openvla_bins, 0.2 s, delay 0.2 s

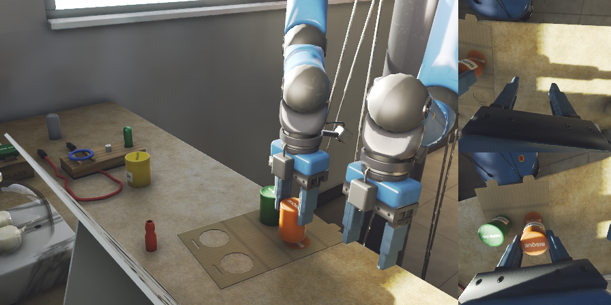R 115 102 791, -2 91 42, 58 36 -73, 49. L 209 140 664, -5 92 39, 51 36 -78, 61. Base. Camera 499, 2 -91 -42

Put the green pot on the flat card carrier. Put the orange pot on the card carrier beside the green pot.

128 128 128 128 128 128 123 128 128 128 128 128 128 166 128 128 128
